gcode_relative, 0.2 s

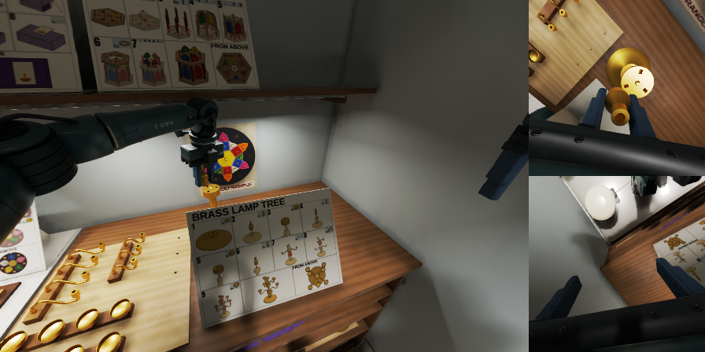R 349 -400 416, -1 0 -100, 0 100 0, 110. L 591 197 286, 4 16 -99, 79 -61 -7, 31. Base. Head 1 29. Camera 120 2 566, 87 2 -49, 2 -100 0

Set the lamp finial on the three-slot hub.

T2 G91 G1 X18.3 Y-15.4 Z-7.3 A0.9 B-3.2 C14.0 S0.0
